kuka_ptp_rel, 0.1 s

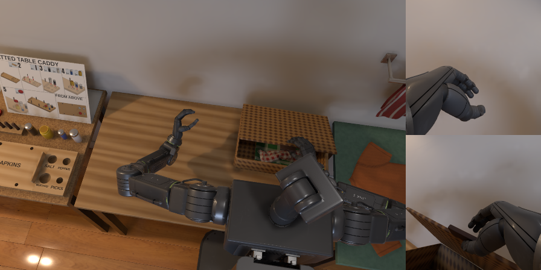R joints 26 65 -74 137 -64 -40 125, 404 -85 250, 57 60 -56, 62 14 77, 25, tips 13 21 105, 18 58 106, 4 58 106, -10 59 102, -23 60 92. L joints 26 61 -73 82 66 73 75, 492 304 227, 46 -84 30, -71 -55 -45, 23, tips 13 -21 105, 18 -57 105, 3 -57 106, -11 -57 102, -23 -59 92. Torso joints 802. Base. Camera -187 175 1420, 45 6 -89, 15 -99 1

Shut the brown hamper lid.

R: PTP_REL {A1 -0.72, A2 -0.25, A3 -0.39, A4 -0.81, A5 -2.24, A6 -0.01, A7 0.95}
R: GRIP(23.7)
L: PTP_REL {A1 -1.37, A2 0.12, A3 1.35, A4 -0.11, A5 -0.50, A6 0.48, A7 0.11}
L: GRIP(22.9)
